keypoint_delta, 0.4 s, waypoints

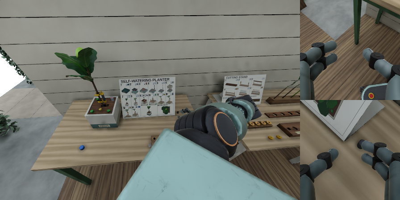R 270 748 604, -44 64 63, 64 -27 72, 37, tips 0 -28 146, 12 26 146, -12 27 147. L -350 646 -138, -60 63 49, 69 11 71, 42, tips 0 30 146, 12 -29 147, -12 -29 146. Base. Head -56 43. Camera 1601, 0 69 73, 100 0 0

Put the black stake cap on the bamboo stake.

R509510529498498504506494508t500500500i500500500m500501500 L499500500504501503497500497t500500500i500500500m500500500 B500500500 E503499
